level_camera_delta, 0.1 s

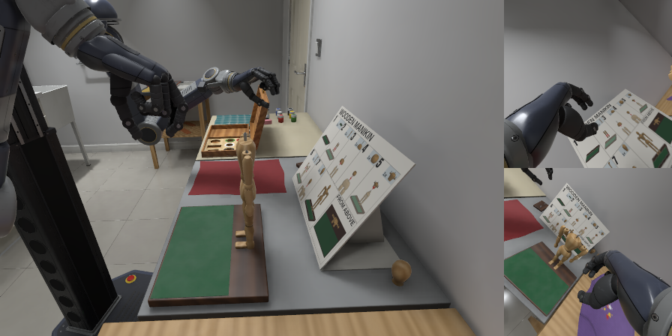R -160 135 408, 1 100 0, 96 -1 27, 35, tips 15 22 124, 24 72 126, 7 72 125, -10 40 66, -22 39 60. L 45 177 787, 64 57 -52, -44 82 36, 35, tips 14 -22 124, 23 -71 125, 6 -72 125, -10 -41 66, -21 -39 60. Base. Camera 491, -1 46 89, 100 3 0

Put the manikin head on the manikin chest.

R499500500500500500499t500500500i500500500m500500500r500500500l500500500 L499500500500500500499t500499500i500501500m500500500r500500500l499500499 B503500500
